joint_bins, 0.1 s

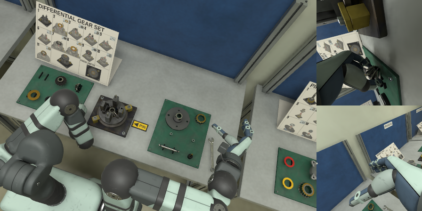R joints 170 -11 -92 107 -80 -6 74, 385 -427 1379, 83 44 -35, 47 -88 -1, 81, tips 13 -10 103, 18 89 104, 3 90 105, -11 90 102. L joints 118 -20 34 127 82 24 21, 437 183 890, 21 76 -62, -96 27 1, 20, tips 13 -16 104, 13 -62 105, 6 -36 55, -8 -34 50. Torso joints 714. Base. Camera 33 -221 2039, 45 2 -89, 31 -94 13

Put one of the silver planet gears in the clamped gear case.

128 128 128 128 128 128 128 255 128 128 128 128 128 128 128 128 128 128 128 128 131 129 130 130 128 127 127 16 128 128 128 128 128 128 128 128 128 128 128 128 128 128 128 128
